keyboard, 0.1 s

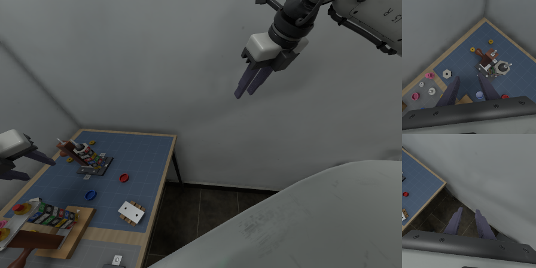R 138 224 381, -16 93 34, 91 0 43, 39. L -519 389 203, -28 93 25, 65 -1 76, 56. Base. Head -25 48. Camera 1359, 0 74 67, 100 0 0

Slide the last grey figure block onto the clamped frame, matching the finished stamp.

L> a22 f13 s13 e1
